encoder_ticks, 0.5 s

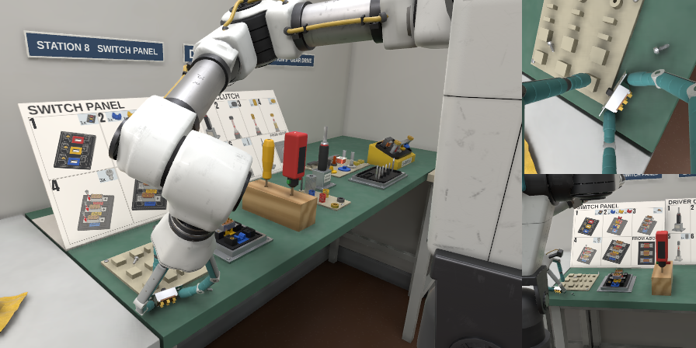R joints 89 5 -116 114 -129 93 138, 424 13 22, 53 -20 -82, -76 30 -57, 49, tips 0 -31 200, 27 16 200, -26 16 200. Torso joints 374. Camera 32 340 377, 52 -80 -30, -83 -55 4
3056,2106,732,3344,582,3108,3614,49,0,-31,200,27,16,200,-26,16,200,374

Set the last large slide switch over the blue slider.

3056,2106,731,3345,582,3108,3615,33,0,-23,199,19,11,198,-18,10,198,374
